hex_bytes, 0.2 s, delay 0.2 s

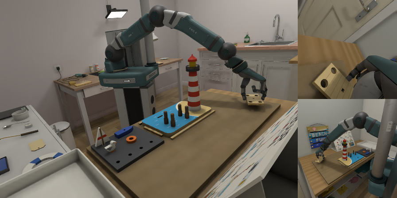R 429 322 760, -4 99 -12, 95 0 -33, 35, tips 15 12 124, 15 81 125, 6 43 70. Base. Camera 1239, -4 34 94, 99 12 0

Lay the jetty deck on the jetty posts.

71B6AC6577FB804843C978008008008027EA7FB8008007EB800800800
